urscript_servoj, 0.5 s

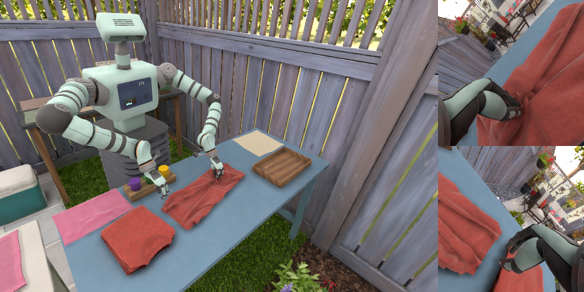R joints 88 60 -113 117 49 -66 129, 473 -203 123, 0 0 -100, 100 -9 0, 19, tips 13 24 105, 18 55 105, 3 55 105. L joints 59 40 -81 90 43 -65 97, 521 118 31, -1 0 -100, -100 9 1, 0, tips 13 -32 105, 19 -41 105, 2 -38 105. Torso joints 289. Base. Camera 1033 -602 775, -49 69 -53, 80 60 4
servoj([1.5413, 1.0441, -1.9646, 2.0368, 0.8542, -1.1531, 2.2501]) # right
rq_move(195) # right
set_thumb([0.013, 0.024, 0.105]) # right
set_index([0.018, 0.055, 0.105]) # right
set_middle([0.003, 0.055, 0.105]) # right
servoj([1.0353, 0.7005, -1.4199, 1.5652, 0.7578, -1.1320, 1.6972]) # left
rq_move(255) # left
set_thumb([0.013, -0.032, 0.105]) # left
set_index([0.019, -0.041, 0.105]) # left
set_middle([0.002, -0.038, 0.105]) # left
set_torso([0.289])
set_base([0.000, 0.000, 0.0000])

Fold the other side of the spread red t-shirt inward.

servoj([1.0951, 0.6724, -1.4079, 1.4715, 0.8638, -1.0980, 1.5998]) # left
set_thumb([0.015, -0.055, 0.095]) # left
set_index([0.016, -0.028, 0.099]) # left
set_middle([0.004, -0.032, 0.101]) # left
set_base([0.000, 0.000, 0.0004])
